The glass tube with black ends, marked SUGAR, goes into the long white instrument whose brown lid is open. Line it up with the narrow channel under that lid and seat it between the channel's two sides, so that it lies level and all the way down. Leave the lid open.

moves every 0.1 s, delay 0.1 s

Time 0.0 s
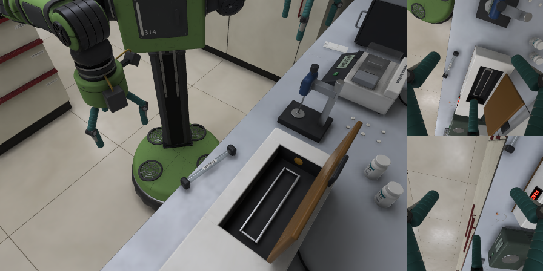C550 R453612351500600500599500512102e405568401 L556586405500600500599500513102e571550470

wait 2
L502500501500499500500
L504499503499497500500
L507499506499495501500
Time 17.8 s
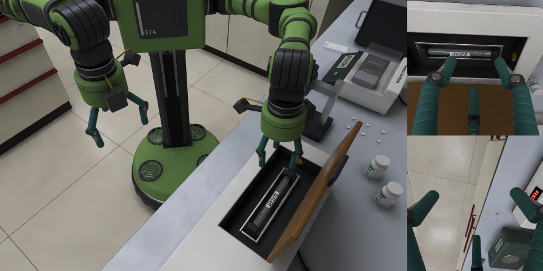C550 R453612352500600500599500512102e406568401 L538627344509599493514506599062e549584415

hold
hold
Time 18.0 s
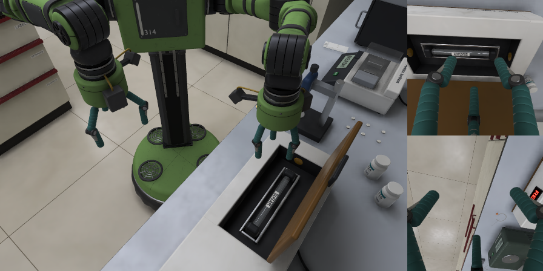C550 R453612352500600500599500512102e406568401 L536623346509599493514506599062e549582416

hold
hold
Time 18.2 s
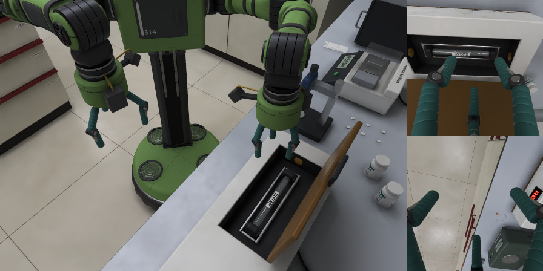C550 R453612351500600500599500512102e406568401 L536623346509599493514505599062e549582416

hold
hold
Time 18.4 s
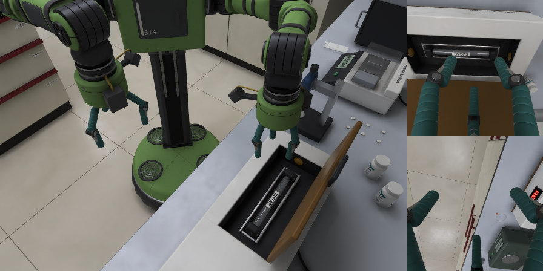C550 R453612351500600500599500512102e406568401 L536623346509599493514505599062e549582416

hold
hold
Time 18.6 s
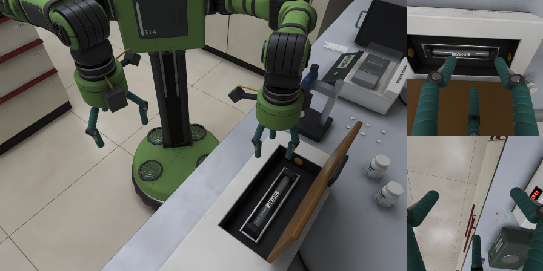C550 R453612351500600500599500512102e406568401 L536623346509599493514505599062e549582416

hold
hold
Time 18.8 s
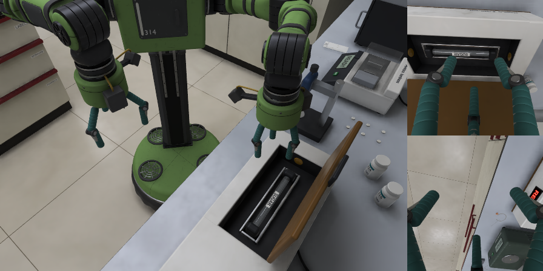C550 R453612351500600500599500512102e406568401 L536623346509599493514505599062e549582416

hold
hold
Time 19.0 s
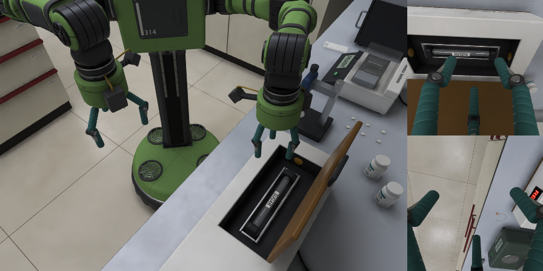C550 R453612351500600500599500512102e406568401 L536623346509599493514505599062e549582416

done
